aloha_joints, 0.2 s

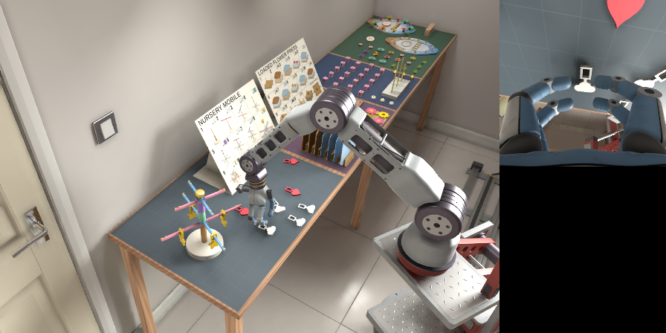R joints 55 51 93 8 49 80, 604 -436 827, -5 24 -97, -78 -62 -11, 29, tips 18 -22 131, 18 23 131, -18 23 131, -18 -22 131. Torso joints 441. Base. Camera 1164 559 2047, -34 -68 -64, -89 45 0
[0.959, 0.898, 1.627, 0.132, 0.850, 1.401, 0.23, 0.018, -0.022, 0.131, 0.018, 0.023, 0.131, -0.018, 0.023, 0.131, -0.018, -0.022, 0.131, 0.441, 0.000, 0.000, 0.000]

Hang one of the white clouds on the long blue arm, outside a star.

[0.922, 0.907, 1.631, 0.018, 0.846, 1.599, 0.23, 0.018, -0.022, 0.131, 0.018, 0.023, 0.131, -0.018, 0.022, 0.131, -0.018, -0.022, 0.131, 0.441, 0.000, 0.000, 0.000]
